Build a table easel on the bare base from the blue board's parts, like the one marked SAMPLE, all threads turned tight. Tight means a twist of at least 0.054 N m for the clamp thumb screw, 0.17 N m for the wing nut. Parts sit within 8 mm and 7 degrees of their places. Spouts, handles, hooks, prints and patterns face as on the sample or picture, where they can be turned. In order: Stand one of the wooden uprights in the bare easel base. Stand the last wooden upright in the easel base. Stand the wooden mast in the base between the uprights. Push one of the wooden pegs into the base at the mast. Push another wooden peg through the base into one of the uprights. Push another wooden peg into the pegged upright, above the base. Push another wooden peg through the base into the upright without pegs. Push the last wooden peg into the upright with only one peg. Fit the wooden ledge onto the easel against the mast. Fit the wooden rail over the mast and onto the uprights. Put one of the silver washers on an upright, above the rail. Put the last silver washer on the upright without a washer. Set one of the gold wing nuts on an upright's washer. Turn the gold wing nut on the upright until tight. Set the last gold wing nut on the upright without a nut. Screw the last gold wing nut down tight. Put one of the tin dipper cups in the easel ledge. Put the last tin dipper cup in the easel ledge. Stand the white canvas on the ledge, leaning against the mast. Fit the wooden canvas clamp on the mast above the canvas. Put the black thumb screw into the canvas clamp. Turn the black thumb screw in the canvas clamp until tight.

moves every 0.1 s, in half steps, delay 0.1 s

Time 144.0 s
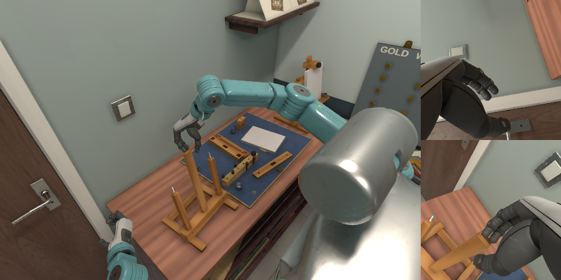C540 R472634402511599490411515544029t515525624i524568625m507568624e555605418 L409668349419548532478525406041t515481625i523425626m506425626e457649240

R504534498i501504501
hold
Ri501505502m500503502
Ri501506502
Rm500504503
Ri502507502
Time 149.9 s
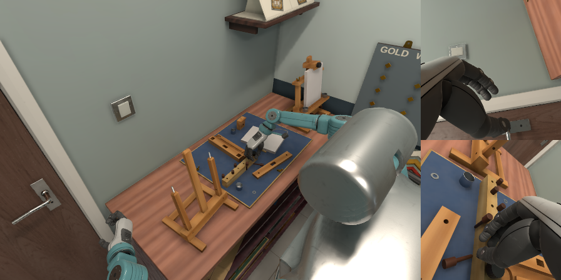C540 R536710467500600500408500460007t515536625i524557625m506558625e610648435 L409668349419548532478525406041t515481625i523425626m506425626e457649240

Rt500505500i500495500m500495500
Rt500505500i500495500m500495500
Rt500503499i499498499m500499500
Rt501508497i499496498m500498498
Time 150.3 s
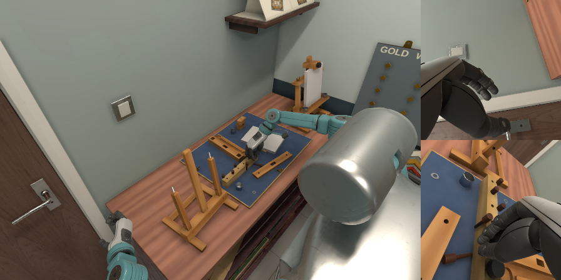C540 R536710467500600500408500460000t515542625i524552626m506552625e610648435 L409668349419548532478525406041t515481625i523425626m506425626e457649240

Rt501514494i498494497m499495497
Rt501508498i499496499m500497499
Rt500503500i499498500m500499501
R500498500t500501500i500499500m500500501
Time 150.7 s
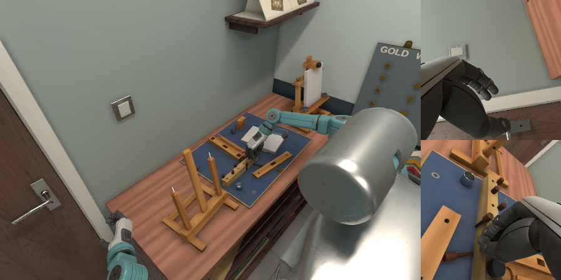C540 R536710467500600500408500460000t515544624i524552625m506552624e610648435 L409668349419548532478525406041t515481625i523425626m506425626e457649240

R500492500t500495500i500505500m500506501
R500480500t500487500i500512500m500512500
R500464500t500484500i500513501m500514500
R498458498500504500500i500511500
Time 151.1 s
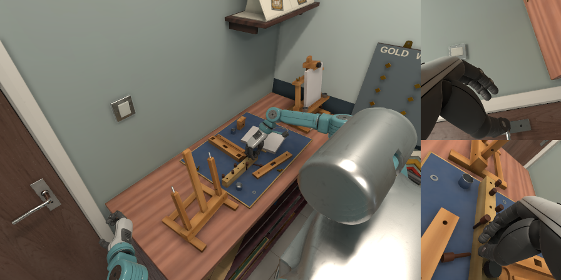C540 R536708467500600500408500460007t515537624i524558625m506559625e611647436 L409668349419548532478525406041t515481625i523425626m506425626e457649240

R494464496500512500500
R492472494500522500500
R489484491500530500500
R487490487500536500500
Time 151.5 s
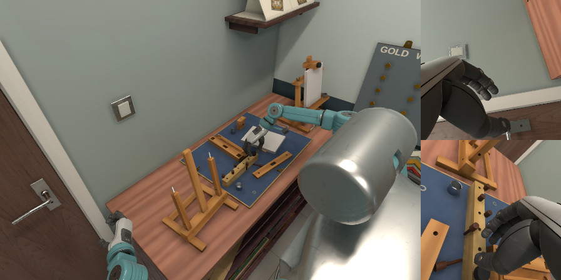C540 R535701466501600501404501471025t515527624i524566625m506567625e614644436 L409668349419548532478525406041t515481625i523425626m506425626e457649240

R487494487500538500500e524484499
R487494487500538500500
R485494487500536500500
R485498485500536500500
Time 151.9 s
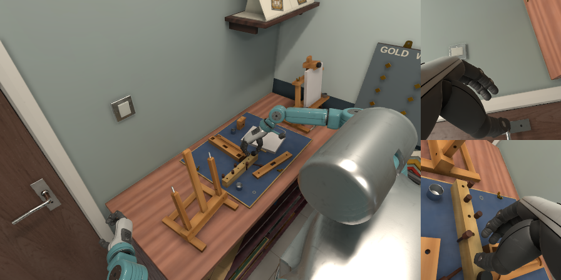C540 R532699463501600501400501498025t515527624i524566625m506567625e619641436 L409668349419548532478525406041t515481625i523425626m506425626e457649240

R485498485498538500500
R487498487498538500500
R487498487500538502500
R489502487500536502500
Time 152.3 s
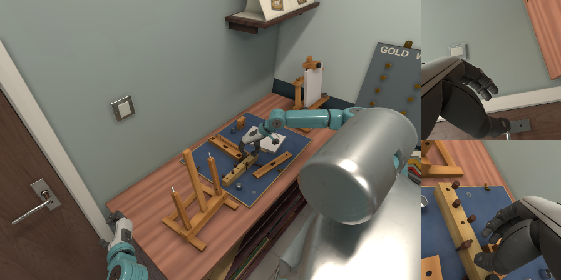C540 R529699461501600500403501525025t515527624i524566625m506567625e620640435 L409668349419548532478525406041t515481625i523425626m506425626e457649240

R489508487500536500500
R491508488500532500500
R494506492500522500500
R496502496500512500500
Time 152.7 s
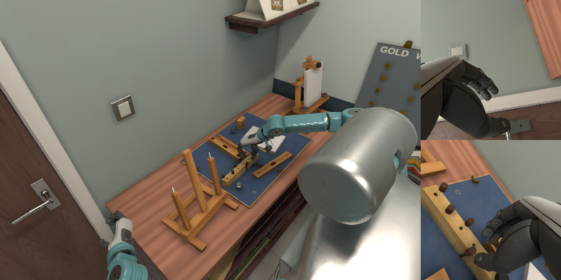C540 R527700458501600500412501547025t515527624i524566625m506567625e620641435 L409668349419548532478525406041t515481625i523425626m506425626e457649240

R498502498500506500500
hold
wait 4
R502502498
hold
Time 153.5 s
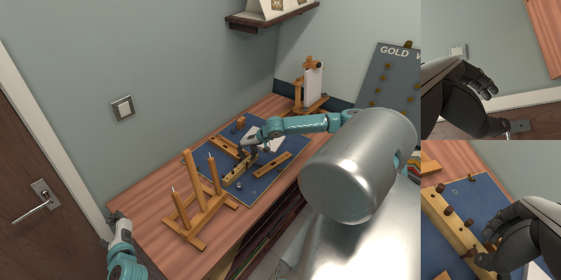C540 R527700458501600500414501551025t515527624i524566625m506567625e619642435 L409668349419548532478525406041t515481625i523425626m506425626e457649240

hold
hold
R500512500
R500524502498500502500
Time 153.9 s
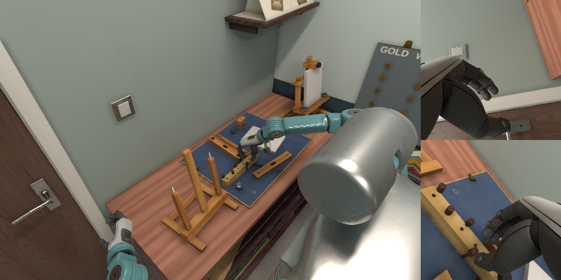C540 R527700457501600500414501551025t515527624i524566625m506567625e619642435 L409668349419548532478525406041t515481625i523425626m506425626e457649240

R500530502
R500532502e496504500
R500530500
R500524500
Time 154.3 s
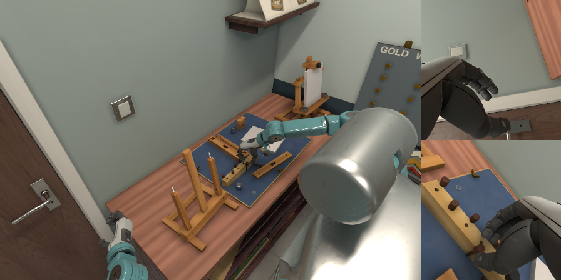C540 R527706458500600499414500551025t515527624i524566625m506567625e619643435 L409668349419548532478525406041t515481625i523425626m506425626e457649240

R500516500
R500510500
R500504500
hold
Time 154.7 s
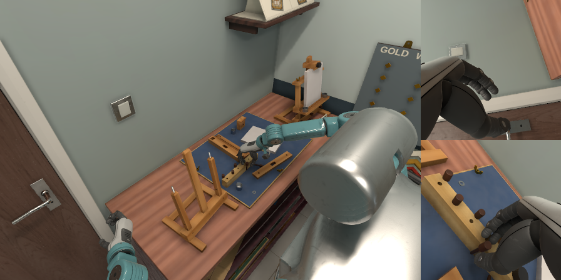C540 R527710458500600499414500551025t515527624i524566625m506567625e618645435 L409668349419548532478525406041t515481625i523425626m506425626e457649240

hold
Rt500506500i500495500m500495500
hold
Ri500495500m500495500
Rt500505500i500495500m500495500
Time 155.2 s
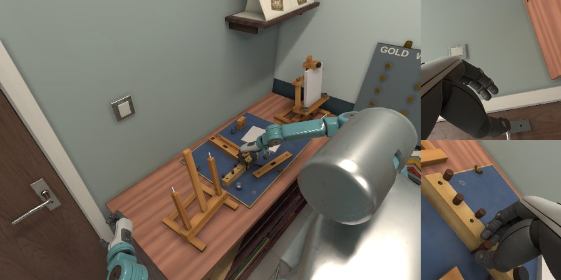C540 R527710458500600499414500551016t515531624i524562625m506563625e618645435 L409668349419548532478525406041t515481625i523425626m506425626e457649240

Rt500504500i500495500m500495500
Rt500504500i500495500m500495500
Rt500505500i500495500m500495500
Rt500500499m500499500
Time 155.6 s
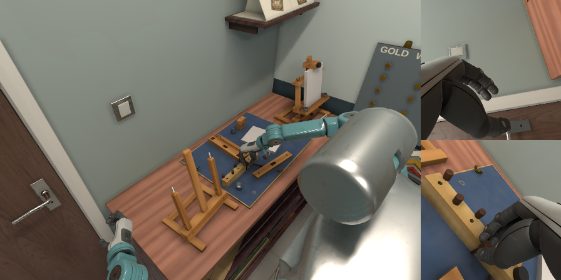C540 R527710458500600499414500551008t515535625i524558626m506558626e618645435 L409668349419548532478525406041t515481625i523425626m506425626e457649240

Rt500507498i499497499m500498499
Rt501513495i498495497m500495497
Rt502518494i498493497m500492496
hold
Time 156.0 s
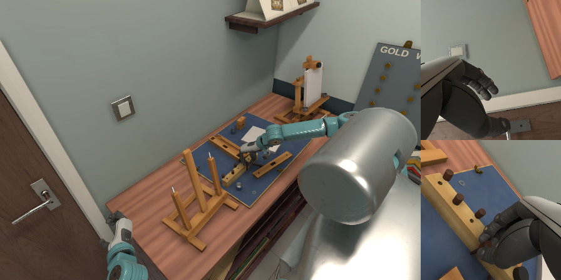C540 R527710458500600499414500551005t515536624i524556625m506557625e618645435 L409668349419548532478525406041t515481625i523425626m506425626e457649240

Ri499492497
Rm499492496
hold
hold
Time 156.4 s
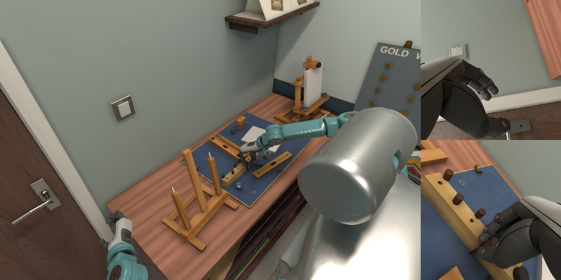C540 R527710458500600499414500551004t515537624i524555625m507557625e618645435 L409668349419548532478525406041t515481625i523425626m506425626e457649240

R500492500 L510504497498500496500t500492500i501507500m500506500
R500480500 L524508497497498488500t500487500i501513500m500512500
R500462500 L542512494495498478500t500486500i500514500m500513500
R500448500 L558518491494500470500t500489499i500508499m500512499
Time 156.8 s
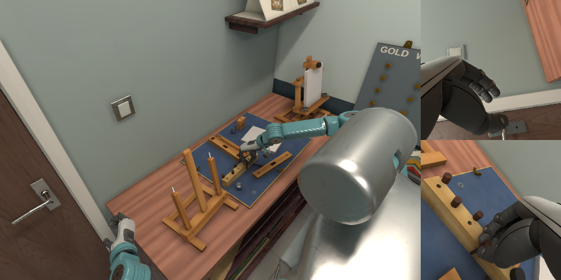C540 R527707458500600499414500551004t515537624i524555625m506557625e618644435 L413669348421554531480525405025t515473625i524433626m506432626e457649240

R500440492502498500500 L568522490494500464500t500496499i500506499m500506499
R497438478504496500500 L572524490492498460500i500503499m500502499
R489448443510490497500 L574524490492498460500t501493498i499506499m500503499
R483458411518486495500 L574524492494498462500t500498500i500501500m500501500
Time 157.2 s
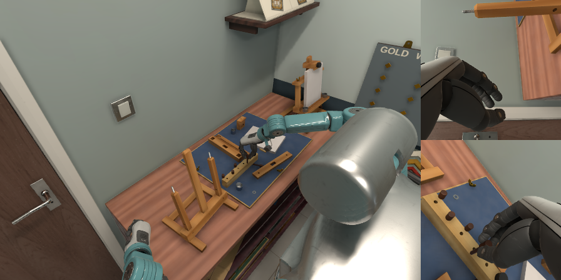C540 R527695454500600502413499549004t515537624i524555625m506557625e620640436 L428675346438574527487524404010t515467624i524441625m506440625e457646238

R478466399522482495500 L572528500496498462500t501494498i499503499m500504499
R478472405522480495500e466496508 L573532510498498462500t500503502i500498501m500500501
R477486417524478495500 L574540524502496462500t500498500i500502500m500501500
R478498427526476494500 L574544536506494462500t501491497i499505498m500504498
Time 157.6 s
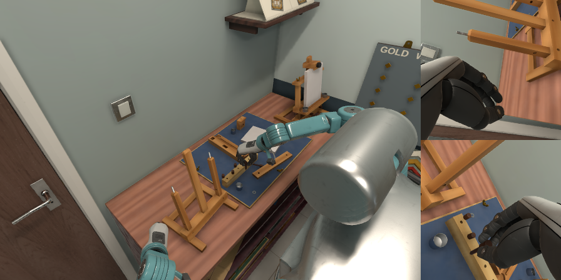C540 R522688435502598518407496536004t515537624i524555625m506557625e616639437 L444681346460588524495524403005t516463624i523443625m506443625e457647239

R476510437526474494500 L575544542508492461500t500501500i500499500m500499500
R475518445526474494500 L575546544510492463500
R475522449526474494500 L575546546510492463500
R475522449528474494500 L573546544510492465500
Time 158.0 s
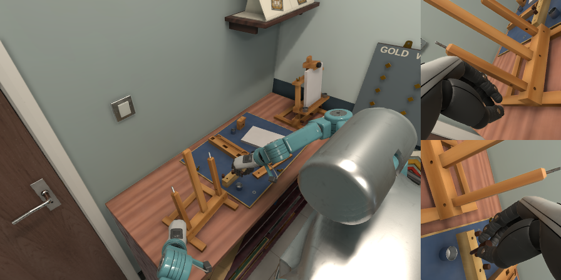C540 R517690423501593537402494517004t515537624i524555625m506557625e605643437 L461692355484595528508529405005t516463623i523443625m506443625e458660247

R477522449528472494500 L565542544510492471500
R477522449528472494500 L553538547511490481500
R477522449528474496500e445516489 L535530548514488493500
R477522449528474496500 L521522549514488505500
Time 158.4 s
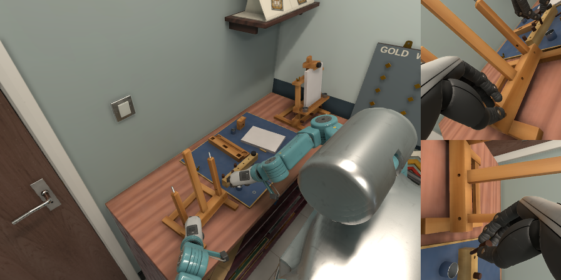C540 R512695413496583555400497496004t515537624i524555625m506557625e594648436 L475700365499594534521534408007t515464624i523442625m506442625e464675255

R477522451528474494500 L505514550515486519500
R477524453528474494500 L495508552518484527500
R479524455526472496500 L489506553518484529500
R481522457526472496500 L489506547516486529500e546536537
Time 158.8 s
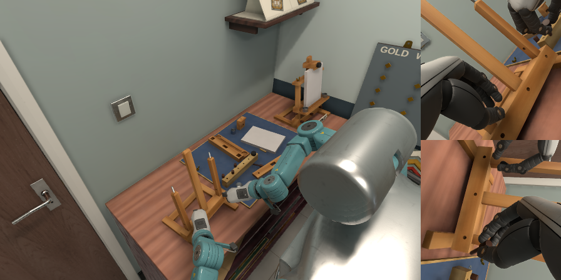C540 R506699403486570570403503477004t515537624i524555625m506557625e583651432 L475703377483588544524547415007t515464624i523442625m506442625e475687263

R484520461526472496500 L490504535511488523500
R484520465526472496500 L495502522507492516500
R486520471526470496500 L497502512
R489518477526470498500e480496493
